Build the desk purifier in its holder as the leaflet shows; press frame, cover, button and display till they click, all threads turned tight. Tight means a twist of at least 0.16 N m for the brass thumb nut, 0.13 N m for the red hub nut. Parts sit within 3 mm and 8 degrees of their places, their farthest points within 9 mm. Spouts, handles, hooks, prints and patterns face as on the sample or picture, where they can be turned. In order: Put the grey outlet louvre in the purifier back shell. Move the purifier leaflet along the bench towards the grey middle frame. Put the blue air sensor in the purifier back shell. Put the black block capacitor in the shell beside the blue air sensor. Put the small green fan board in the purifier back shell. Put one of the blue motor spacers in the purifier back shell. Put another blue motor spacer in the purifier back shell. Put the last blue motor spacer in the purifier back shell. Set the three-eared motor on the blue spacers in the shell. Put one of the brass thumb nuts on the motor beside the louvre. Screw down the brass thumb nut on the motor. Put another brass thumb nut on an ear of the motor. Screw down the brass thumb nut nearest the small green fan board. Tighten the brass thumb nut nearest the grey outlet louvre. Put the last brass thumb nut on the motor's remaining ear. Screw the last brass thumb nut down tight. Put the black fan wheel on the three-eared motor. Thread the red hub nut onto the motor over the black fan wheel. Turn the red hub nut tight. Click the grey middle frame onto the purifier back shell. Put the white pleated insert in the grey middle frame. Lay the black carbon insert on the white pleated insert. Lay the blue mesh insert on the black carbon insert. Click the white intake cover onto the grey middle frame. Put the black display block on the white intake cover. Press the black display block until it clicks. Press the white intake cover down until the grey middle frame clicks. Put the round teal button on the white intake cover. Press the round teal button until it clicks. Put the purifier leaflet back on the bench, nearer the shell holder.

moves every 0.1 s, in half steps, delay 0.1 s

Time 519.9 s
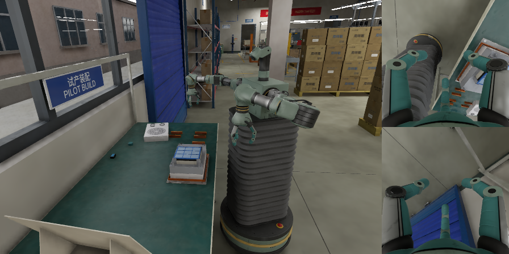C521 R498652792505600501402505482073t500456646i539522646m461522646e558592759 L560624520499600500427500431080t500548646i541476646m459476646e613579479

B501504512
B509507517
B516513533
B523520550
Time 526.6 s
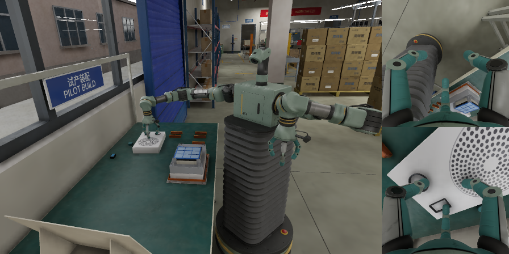C521 R422666647504600502409504460073t500456646i537523646m462524646e484601676 L594624474500600500461500408080t500548646i541476646m459476646e661579459

R558504449500506497500t500499500m501498500
R564504454500506497500i506501501
R568504462500506497500i506500501
R565506470m500498500e515522517
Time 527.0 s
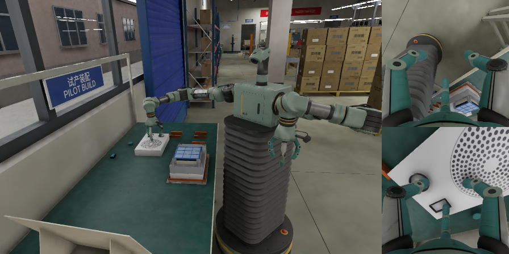C521 R430666638504600502407504463074t500455646i539524647m462523647e485601678 L594624474500600500461500408080t500548646i541476646m459476646e661579459

R559506478501504498500m500498500e516542512
R554506484i504498500e517556508
R554506487502504497500m499499500e519560508
R556504491502504497500i503497500e519560505
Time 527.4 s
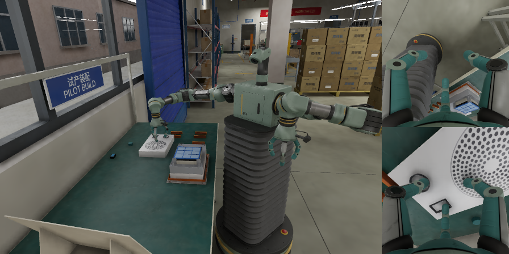C521 R439666633504600501406504465074t500455646i540525647m462522647e488605681 L594624474500600500461500408080t500548646i541476646m459476646e661579459

R545504495e515544504
R530504498i502496501e510532500
Re502514497
Ri501496501m498500500
